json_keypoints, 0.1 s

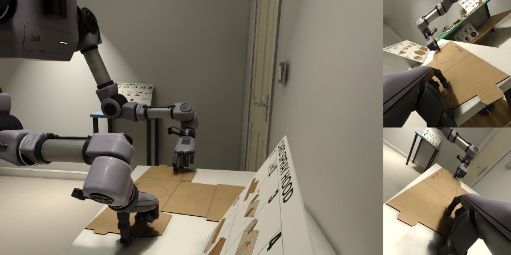R 453 -211 1, 1 12 -99, 9 99 12, 29, tips 15 16 108, 24 76 110, 5 43 75, -11 40 66, -27 38 60. L 450 218 1, 2 -12 -99, -9 99 -12, 29, tips 14 -16 108, 24 -76 110, 5 -44 74, -11 -40 66, -27 -38 60. Base. Camera 707 -772 385, -21 96 -20, 98 22 3
{"right": {"points": [451.6, -225.5, 120.3, 451.3, -234.9, -1.8, 455.5, -186.7, 4.2], "thumb": [14.5, 15.8, 108.3], "index": [23.5, 75.7, 109.6], "middle": [5.0, 43.5, 74.6], "ring": [-11.3, 39.8, 66.2], "little": [-27.0, 37.6, 59.7]}, "left": {"points": [448.5, 233.1, 120.3, 448.2, 242.5, -1.8, 452.5, 194.2, 4.2], "thumb": [14.4, -15.8, 108.3], "index": [23.5, -75.8, 110.0], "middle": [5.0, -43.6, 74.3], "ring": [-11.3, -40.1, 66.0], "little": [-27.1, -38.0, 59.7]}, "base": [0.0, 0.0, 0.000]}

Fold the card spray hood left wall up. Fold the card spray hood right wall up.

{"right": {"points": [449.1, -228.1, 124.3, 448.8, -229.1, 2.0, 452.9, -183.1, 10.7], "thumb": [13.5, 17.8, 110.3], "index": [23.7, 76.2, 109.3], "middle": [5.0, 43.5, 75.0], "ring": [-11.3, 39.6, 66.3], "little": [-27.0, 37.9, 59.6]}, "left": {"points": [445.2, 235.0, 124.3, 446.0, 236.0, 2.0, 450.1, 190.1, 10.7], "thumb": [12.8, -17.2, 109.9], "index": [23.6, -75.7, 110.0], "middle": [5.0, -44.3, 74.4], "ring": [-11.3, -40.1, 66.3], "little": [-27.1, -38.0, 59.8]}, "base": [0.0, -0.2, 0.000]}
